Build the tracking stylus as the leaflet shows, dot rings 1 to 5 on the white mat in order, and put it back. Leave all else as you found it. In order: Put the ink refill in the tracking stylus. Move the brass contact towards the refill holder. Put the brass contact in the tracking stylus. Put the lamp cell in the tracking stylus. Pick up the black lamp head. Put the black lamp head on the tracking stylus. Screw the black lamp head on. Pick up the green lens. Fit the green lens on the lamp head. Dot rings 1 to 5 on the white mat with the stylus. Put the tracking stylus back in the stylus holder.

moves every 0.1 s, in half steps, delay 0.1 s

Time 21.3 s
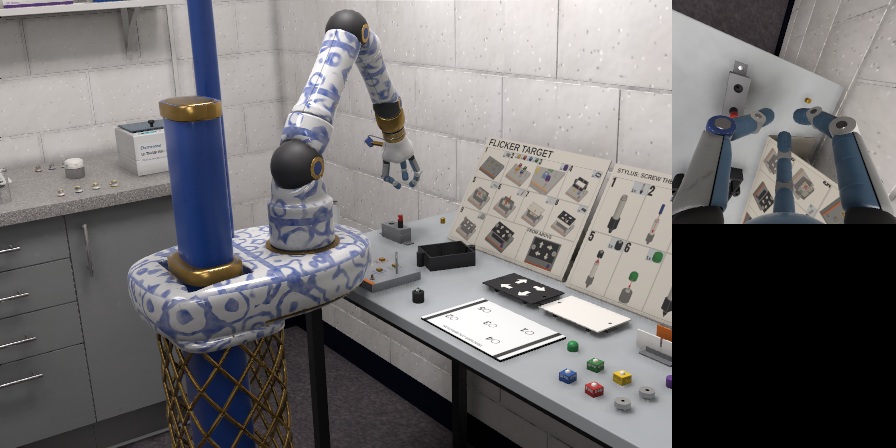C516 R548629797519591537591470529026t500479646i518511646m482511647e508521713

R585536562490522514500
R582546559494520513500
R574560549498518511500
R559568538501514508500
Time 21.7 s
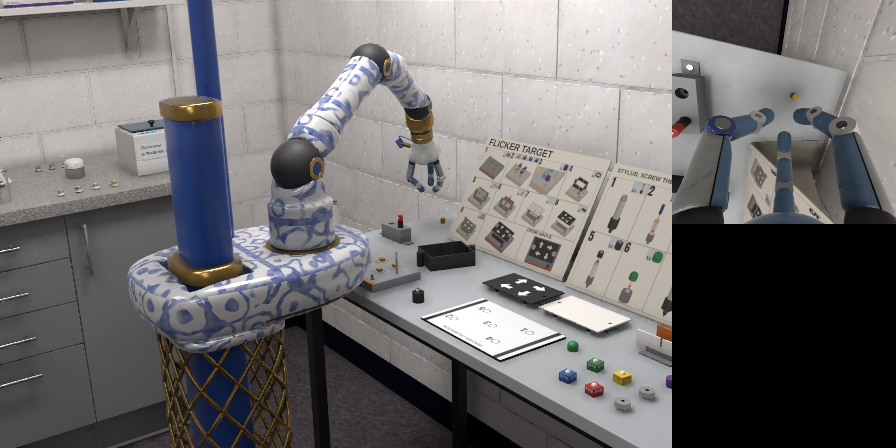C516 R565637809513595528597482516026t500479646i518511646m482511647e521540725

R535564525503510503500
R515552511504506500500
R503528503
R500510500
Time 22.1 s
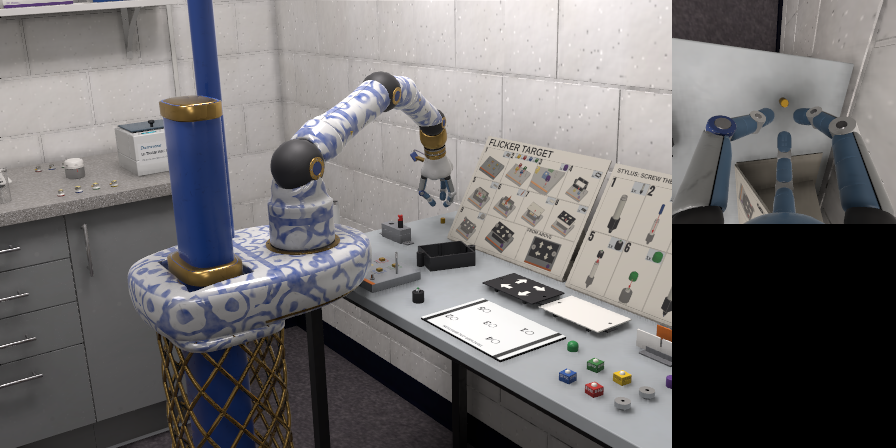C516 R572649813512595528598485510026t500479646i518511646m482511647e526557731

R500502500
hold
hold
R502514506
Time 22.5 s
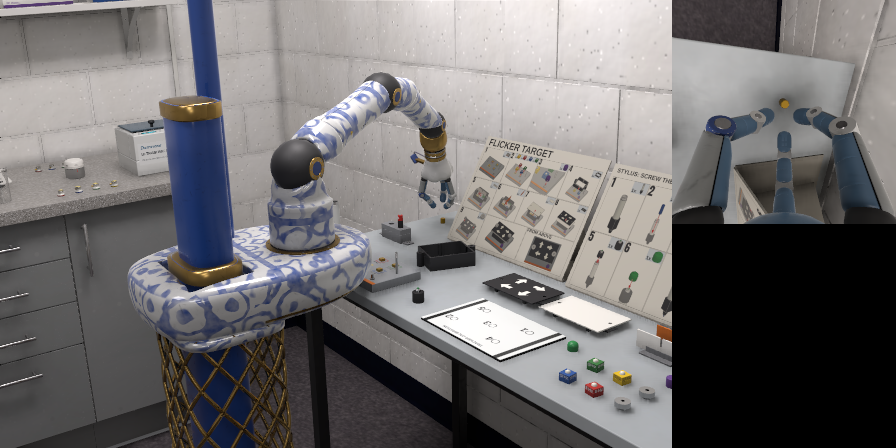C516 R572650813512595529598484510026t500479646i518511646m482511647e526558731

R504528509
R507540512
R507542512
R507538512
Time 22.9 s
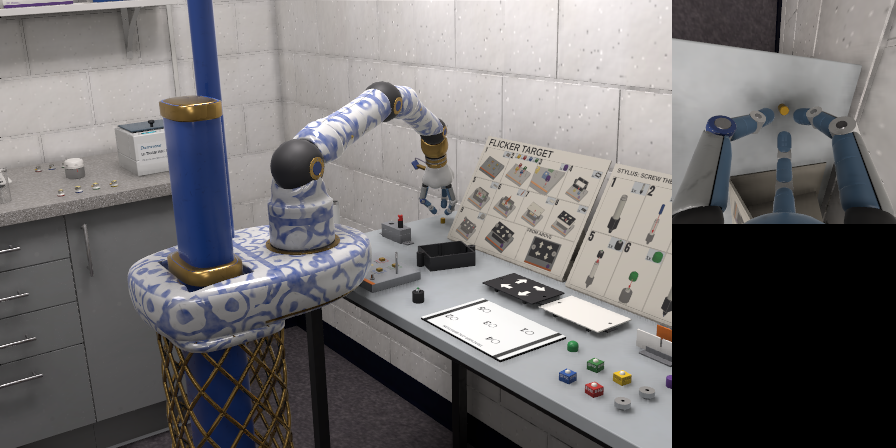C516 R573656815512595528598485510026t500479646i518511646m482511647e527563732

R504530511
R503522507
R501516504
R501510502
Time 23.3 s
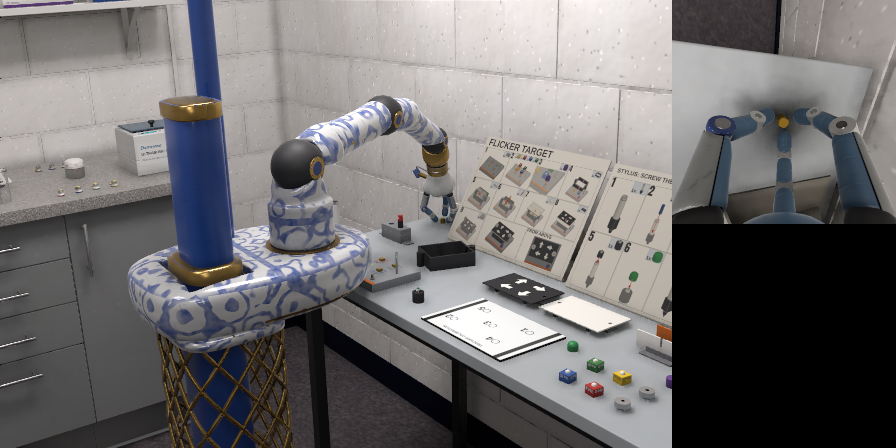C516 R574662817512595528598485510026t500479646i518511646m482511647e527572734

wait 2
R500500500m499500500
R500498500t500502500i498498500m502498500
Rt500504500i496497500m504497500
Rt500504500
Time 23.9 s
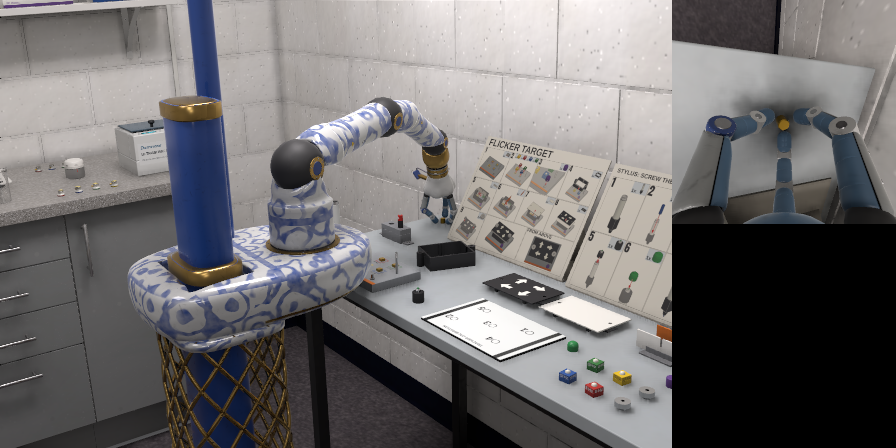C516 R574662817512595529598484510025t500479646i517510647m482511647e527573735

R500500500t500504500i496498500m505497500
Rt500504500i496498500m505497500
Rt500504500i496498500m505497500
Rt500504500i496497500m505497499
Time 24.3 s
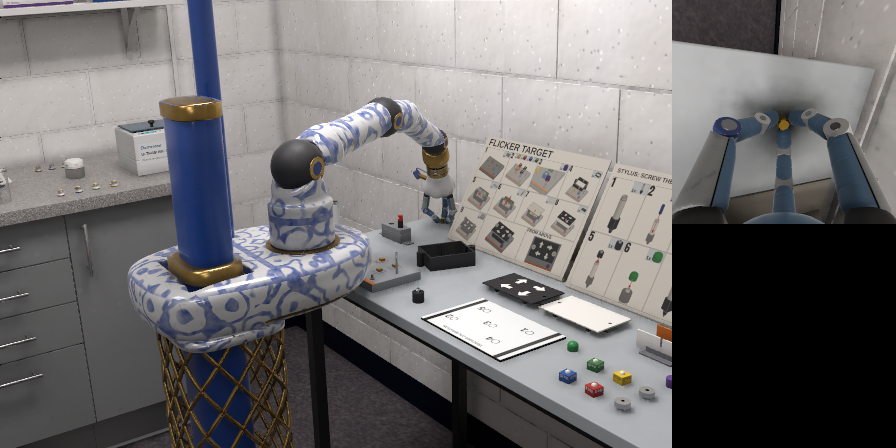C516 R574662817512595529598484510014t500485646i513507647m488507647e527573735

Rt500501499i498499498m503498498
Rt500504498i493496496m507496496
Rt500508496i490494494m511494493
Rt500509496i489494494m511493493
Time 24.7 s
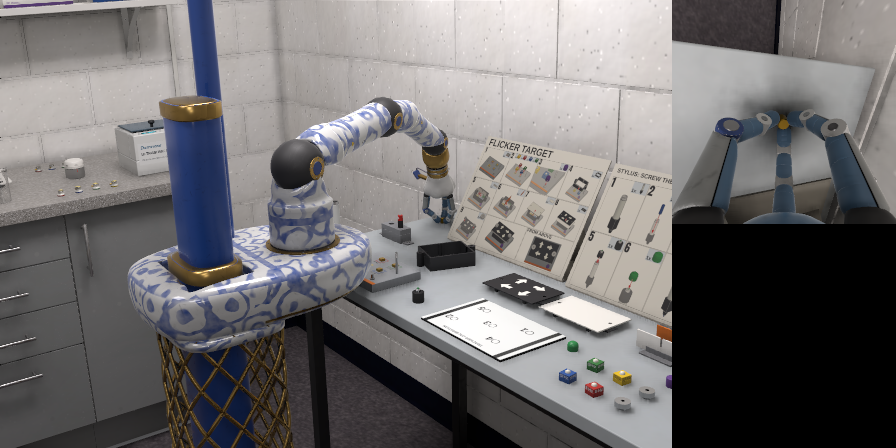C516 R574662817512595529598484510010t500486646i511506646m489506647e527573735

Rt500508496
Rt500505497i493496496m507496496
R499500498
hold
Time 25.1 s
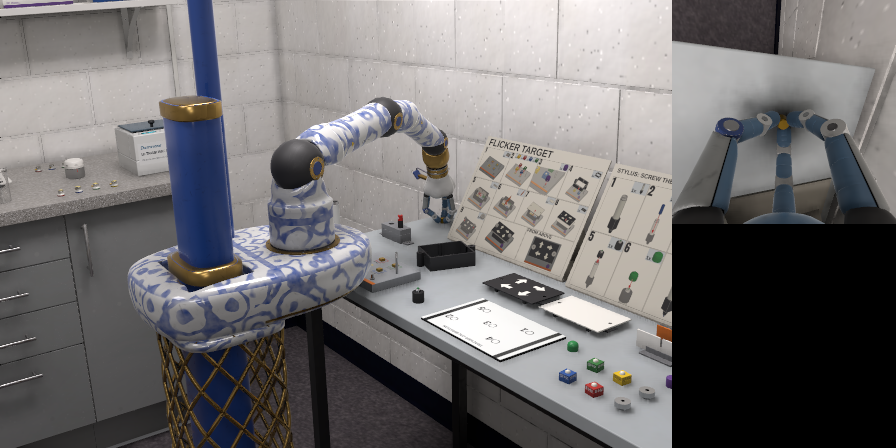C516 R574662817512595529598484510010t500486646i511506646m490506646e527573735

R502500499
hold
R500500500
R499496498
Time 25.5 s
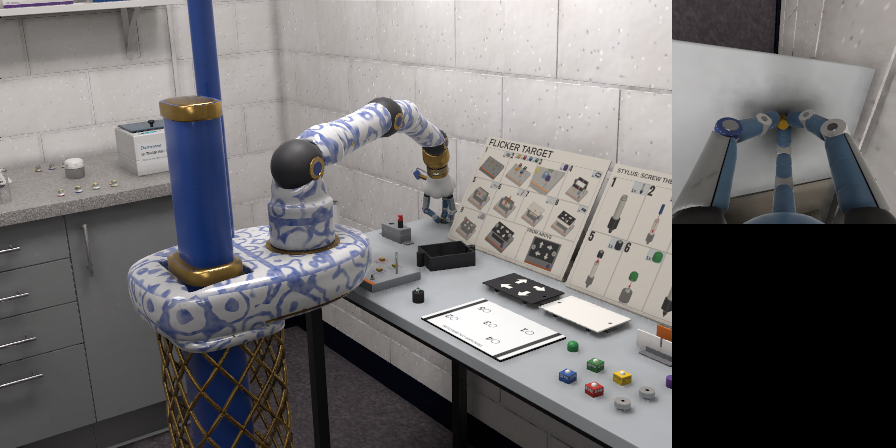C516 R574663817512595529598484510010t500486646i511506646m490506646e527573735

R495480491498500501500
R490462480
R475452456496500501500
R462456433494500502500
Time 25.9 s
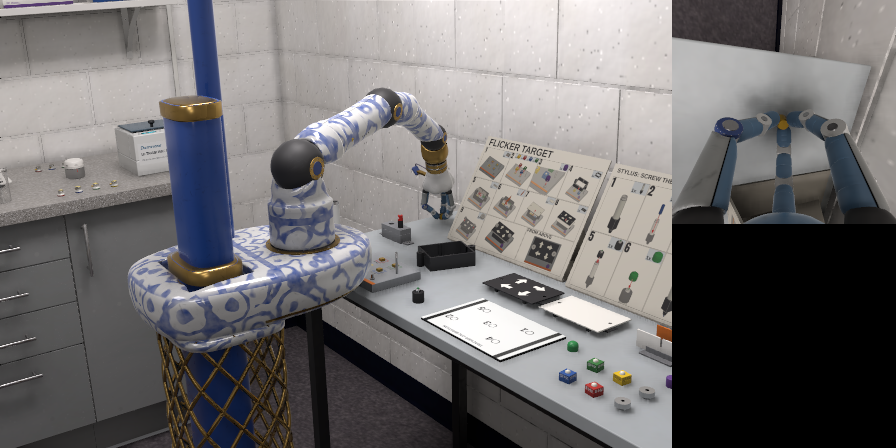C516 R572658814512595528598485510010t500486646i511506646m490506646e527567733

R454484423493500503500
R453516426493500503500t500507497i492495496m509494495
R464536445493500503500t500508496i491495495m510493494
R479536467t500507497i492495496m509494495
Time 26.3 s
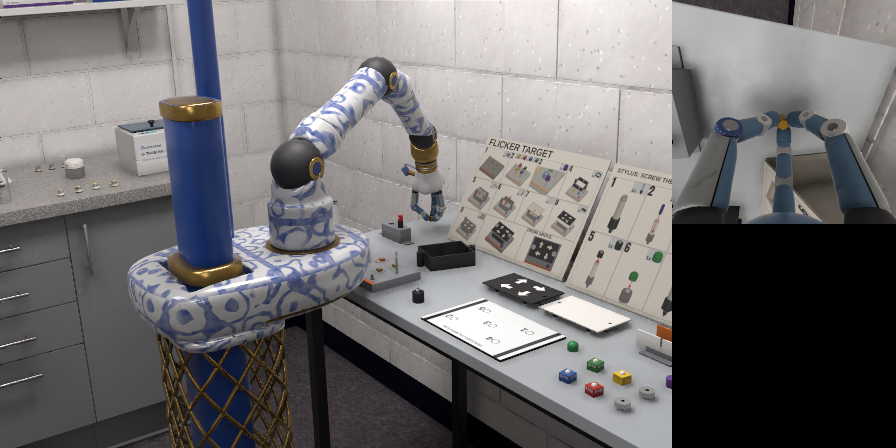C516 R563656800511596524599486510010t500486646i511506646m490506646e524548728

R491528486t500506498i493496497m507495496
R496516495499500503500
R499510498
R500506500t500507497
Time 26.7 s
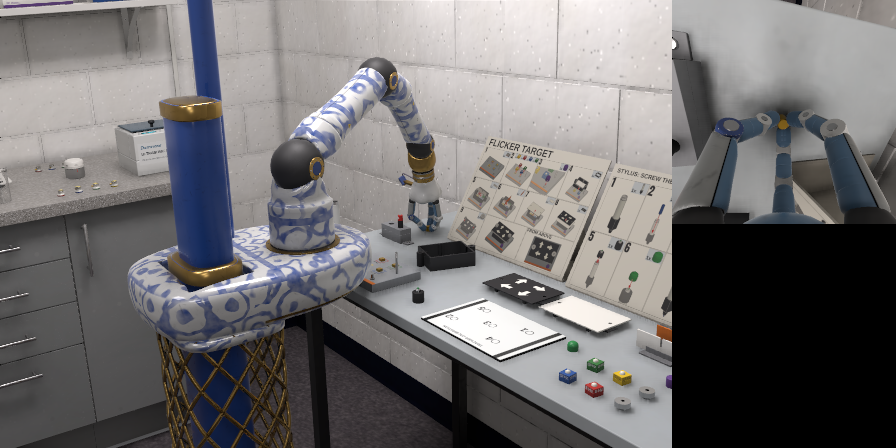C516 R561662797510597523599488510010t500486646i511506646m489505646e524549728

R500506500
R500504500
hold
hold
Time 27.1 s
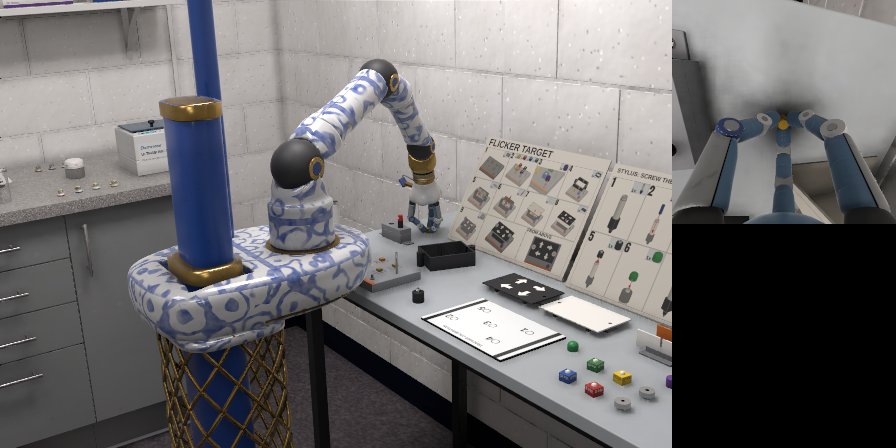C516 R561663797510597523599488510010t500486646i511506646m489506646e525550728

Rt500507496i492495495m509495495
Rt500508496i491494495m510494495
hold
Rt500506498i494496497m507495497
Rt500506497m507495496
Rt500504498i496497498m505496497
R500500500m504497497
Ri497497498m504497498
Rt500503499i498498499m503498499
Rt500501500i499499500m501499500
Rt500499500i501500500m499500500
Rt500499500i501501500
Rt500498500i502501500m498501500
Rt500497500i502501500m498501500
Rt500495500i505503500m494504500
Rt500495500
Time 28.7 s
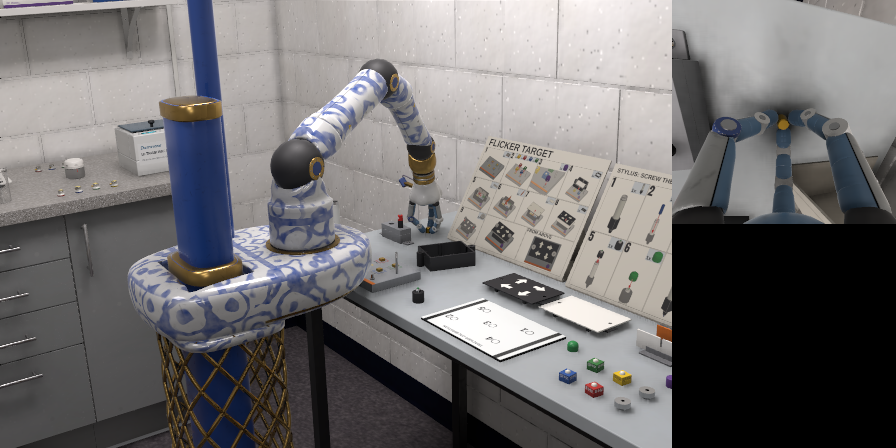C516 R561663797510597523599488510015t500483647i513507647m487507647e525550728

hold
Rt500497500m497502500
Ri501501500
hold
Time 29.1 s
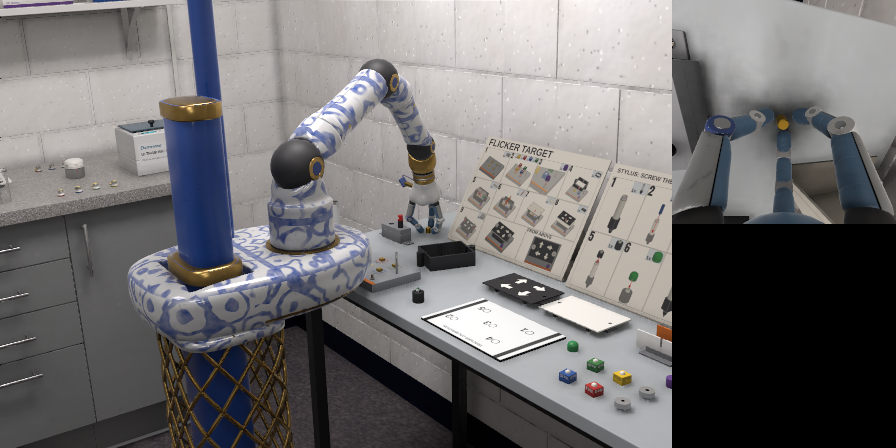C516 R561663797510597523599488510027t500477646i518510647m482510647e525550728

hold
Rt500501501
Rt500501500i497498499m503498499
hold
Rt500501500i501500500m499500500
R500494500t500501500m498501500
R500478500496502501500
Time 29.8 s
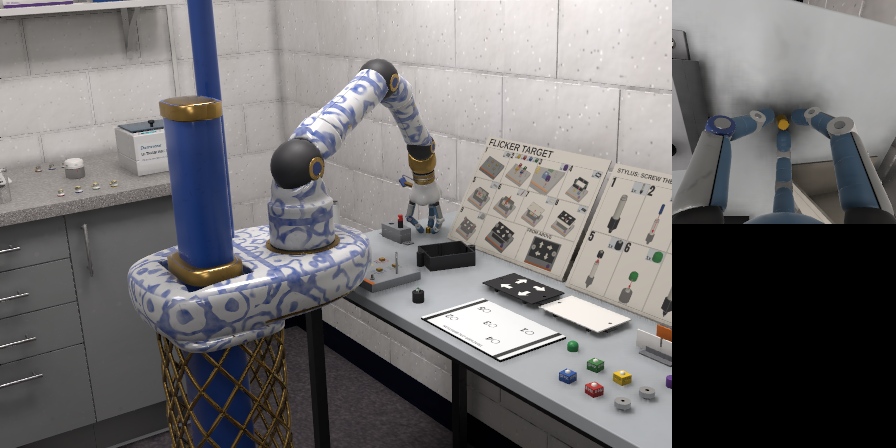C516 R561663797509597523599488510024t500479646i517509646m483510646e525550728

R501460502489506504500
R501450504478510510500
R501452504470514516500
R503474503473512512500
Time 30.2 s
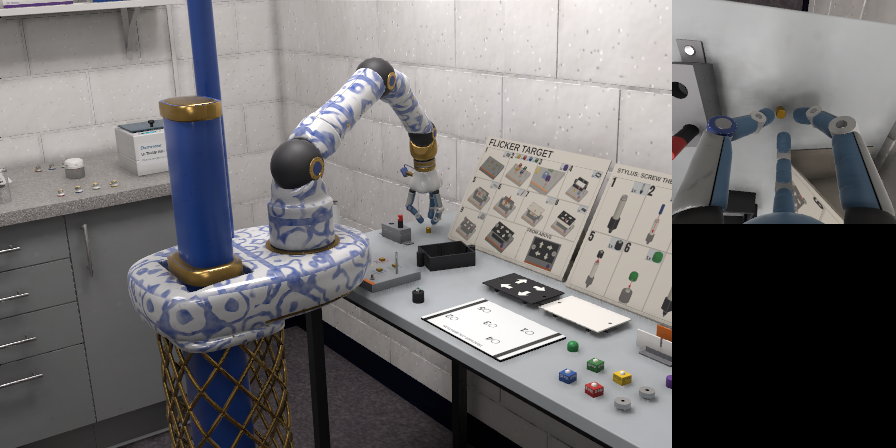C516 R561654797505599512600494506026t500479646i519510647m482510646e523549729

R503498503479508508500
R500508500489504504500
hold
hold
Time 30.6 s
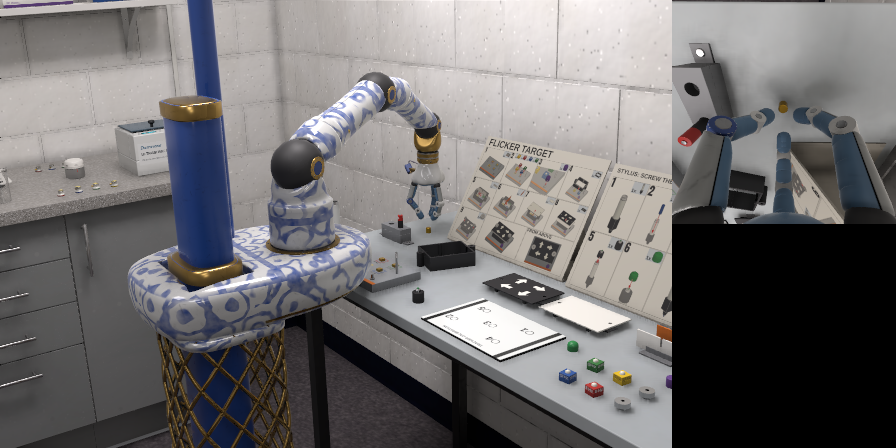C516 R561653797500600500600500501026t500479646i519510647m482510646e523558733

R500500500
hold
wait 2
R498516501
R499530503
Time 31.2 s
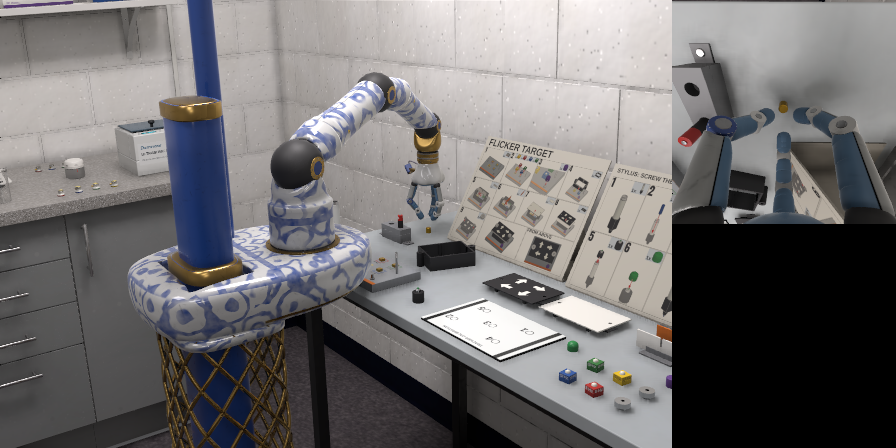C516 R561653797500600500600500501026t500479646i519510647m482510646e523558733

R499536503
R500532500t500502500i497499500m502499500
R499524498t500505500i495498500m503498500
R500512500m503498500
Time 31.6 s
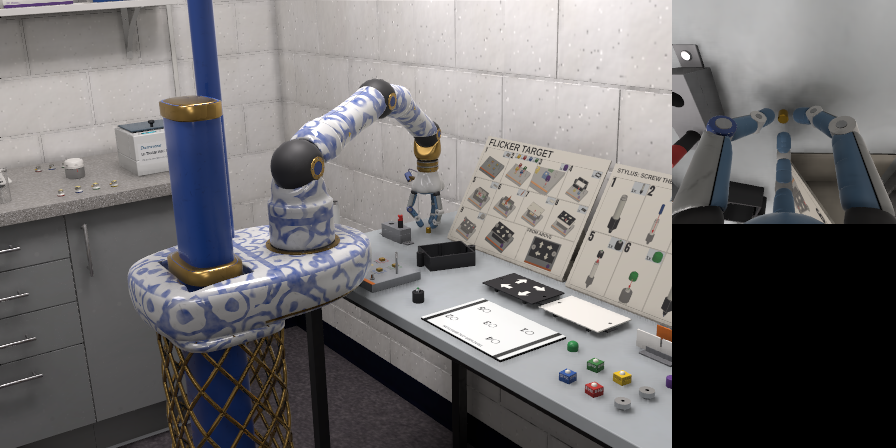C516 R561660797500600500600500501025t500480646i518510647m482510646e523562734

R500506500t500505500i495497500m504498500
R500504500t500505500i495497500
Rt500505500i495497500m504498500
Rt500505500i495497499m504498500
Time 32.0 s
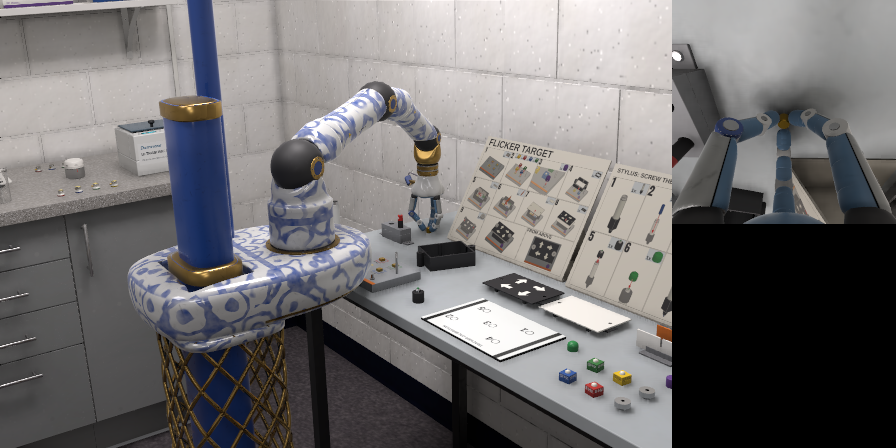C516 R561662797500600500600500501014t500486647i512507647m486508646e524563735

Rt500501500i498499499m501500500
Rt500505497i492495495m507496496
R500496500t500510494i486492491m513493492
R500476500502500499500t500513493i483490489m516491490
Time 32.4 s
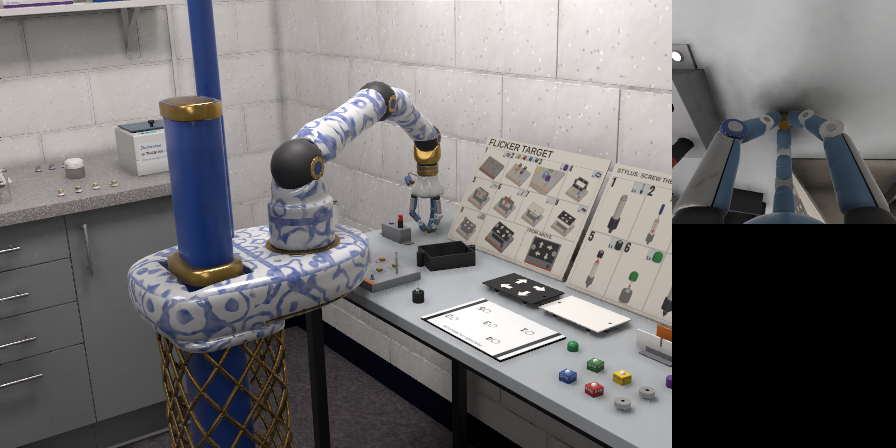C516 R561662797500600500600500501010t500488647i511506647m487507647e524563735

R499450498504500499500m515491491
R497422497511498494500i484491490
R493404494519496489500e483390455
R488394492529494481500e472370438
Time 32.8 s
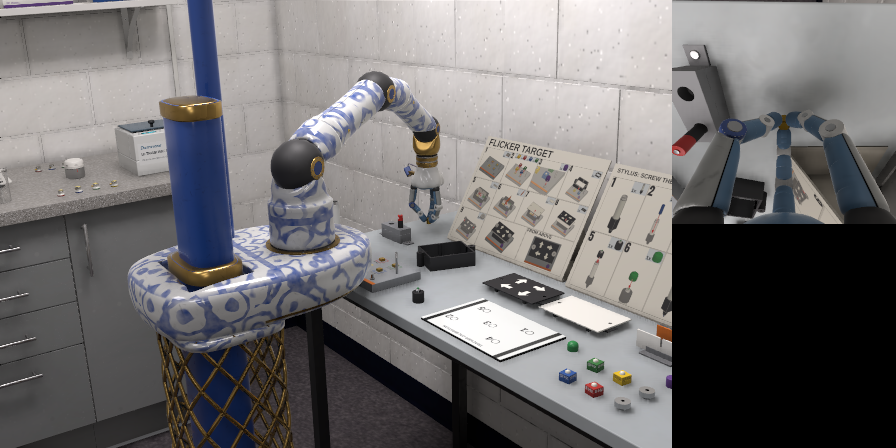C516 R561653797502600504600498502008t500489646i510505646m488507646e522554732

R484392487536494476500
R481392484541494474500
R476396481540494474500
R471398479535494478500
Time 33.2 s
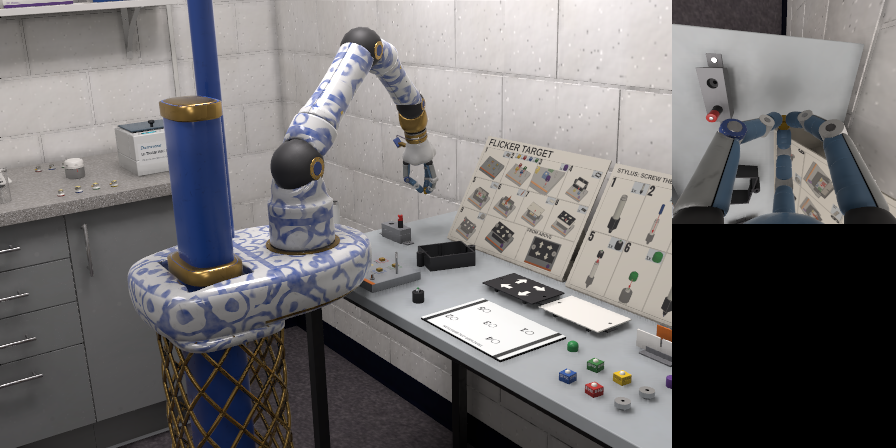C516 R559631796518594528598480503008t500489646i510505646m488507646e514528718

R466400479528492483500
R460402474519492489500
R455404470508492493500
R445410467501492497500
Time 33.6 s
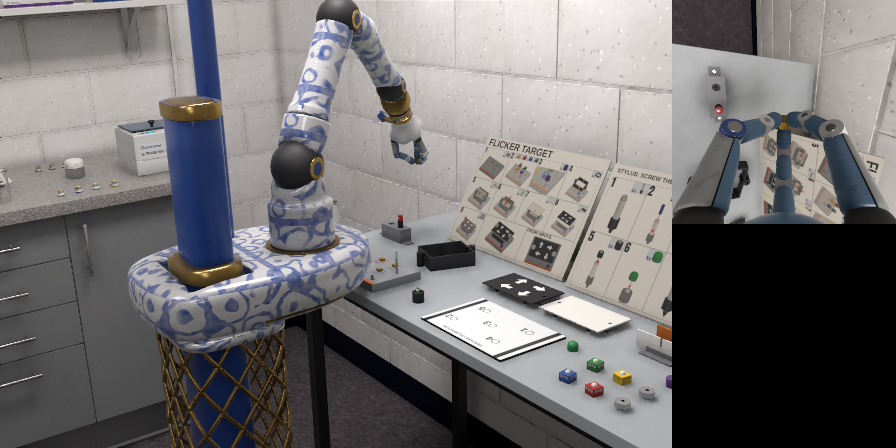C516 R552609792528583549594466503008t500489646i510505646m488507646e502511702

R437418464498492501500
R429430458499492503500
R421442455499490503500
R414460449498490505500
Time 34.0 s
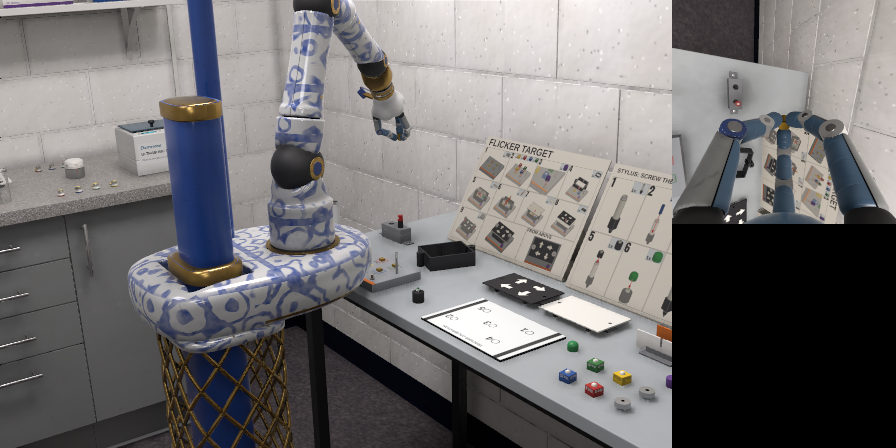C516 R539592784527581552593465507008t500489646i510505646m488507646e491503687

R409478447494490507500
R407500447485490510500
R410520448474490516500
R417544456462492519500
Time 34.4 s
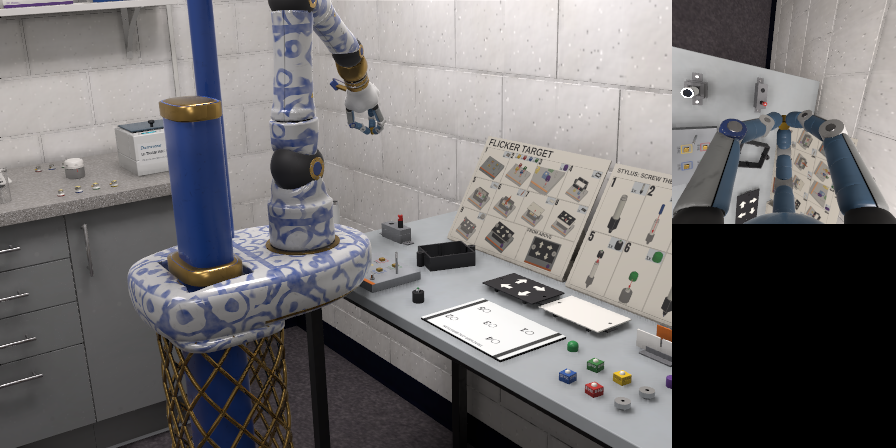C516 R520586774521584550594468515008t500489646i510505646m488507646e480500673

R428562461454492519500
R442578471451492516500
R452590475451494516500
R464596484457494512500
